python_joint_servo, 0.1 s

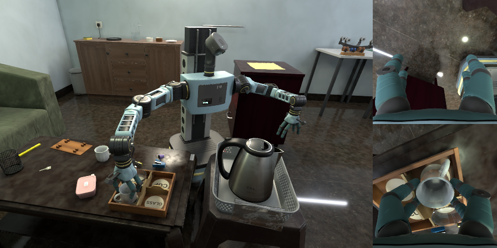R joints 93 58 -100 39 -83 86 -61, 517 -578 484, 0 0 -100, -75 -67 0, 53, tips 19 -34 131, 19 35 131, -19 34 131, -19 -33 131. L joints -28 71 32 116 76 -99 106, 354 445 463, 0 0 -100, 0 -100 0, 112, tips 19 66 131, 19 -66 131, -19 -66 131, -19 66 131. Torso joints 232. Base. Camera 1157 -583 1117, -82 33 -47, 36 93 2
right.servo_j([1.618, 1.012, -1.752, 0.689, -1.447, 1.502, -1.059])
right.gripper.move(0.053)
right.move_thumb(0.019, -0.034, 0.131)
right.move_index(0.019, 0.035, 0.131)
right.move_middle(-0.019, 0.034, 0.131)
right.move_ring(-0.019, -0.033, 0.131)
left.servo_j([-0.491, 1.235, 0.555, 2.033, 1.322, -1.735, 1.842])
left.gripper.move(0.112)
left.move_thumb(0.019, 0.066, 0.131)
left.move_index(0.019, -0.066, 0.131)
left.move_middle(-0.019, -0.066, 0.131)
left.move_ring(-0.019, 0.066, 0.131)
torso.move(0.232)
base.move(0.000, 0.000, 0.000)

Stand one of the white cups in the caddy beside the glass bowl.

right.servo_j([1.617, 1.013, -1.752, 0.690, -1.446, 1.501, -1.059])
right.gripper.move(0.059)
right.move_thumb(0.019, -0.038, 0.131)
right.move_index(0.019, 0.039, 0.131)
right.move_middle(-0.019, 0.038, 0.131)
right.move_ring(-0.019, -0.037, 0.131)
